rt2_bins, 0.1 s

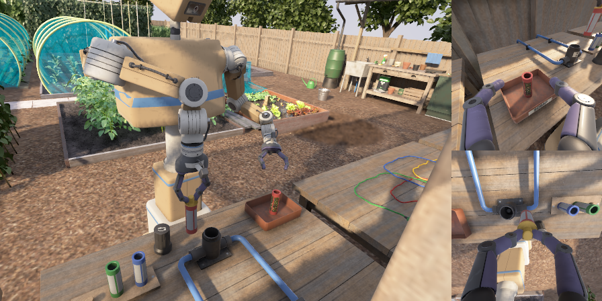R 433 -172 269, 0 -1 -100, -17 -99 1, 10, tips 0 -12 144, 0 14 145. L 330 305 180, 77 -54 -34, -58 -82 0, 80, tips 0 48 146, 0 -48 147. Base. Camera 973 -485 730, -70 56 -44, 60 80 6

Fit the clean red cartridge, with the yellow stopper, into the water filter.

0 129 147 128 128 128 128 254 128 128 128 128 128 128 128 128 128 128 128 128 92 128 128 128 128 128 128 128 128 128
